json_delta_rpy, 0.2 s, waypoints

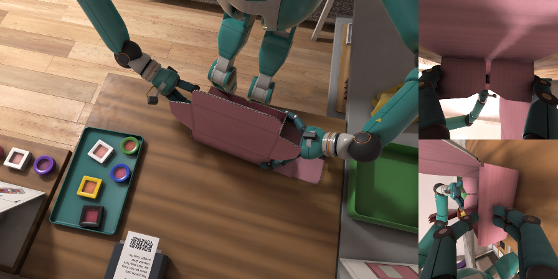R 461 14 62, 0 89 -45, 16 -45 -88, 23, tips 0 -25 146, 12 16 144, -12 15 144. L 449 239 33, 7 -83 -56, 100 9 0, 126, tips 0 81 141, 12 -82 141, -12 -86 138. Base. Camera 822 241 817, -34 -19 -92, -46 89 -1

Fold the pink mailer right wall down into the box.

{"right": {"position": {"x": -0.4, "y": 1.0, "z": -9.1}, "rotation": {"roll": -0.2, "pitch": 0.1, "yaw": -0.1}, "grip": 0.06, "thumb": {"thumb_x": 0.0, "thumb_y": 14.7, "thumb_z": -4.0}, "index": {"index_x": 0.0, "index_y": -1.4, "index_z": 0.4}, "middle": {"middle_x": 0.0, "middle_y": -2.3, "middle_z": 0.4}}, "left": {"position": {"x": 0.6, "y": -2.3, "z": -1.1}, "rotation": {"roll": -0.1, "pitch": 0.1, "yaw": 0.1}, "thumb": {"thumb_x": 0.0, "thumb_y": -18.0, "thumb_z": 6.9}, "index": {"index_x": 0.0, "index_y": 25.9, "index_z": 8.9}, "middle": {"middle_x": 0.0, "middle_y": 5.3, "middle_z": 3.0}}, "base": {"forward": -0.1, "left": 0.2, "turn_left": 0.0}}
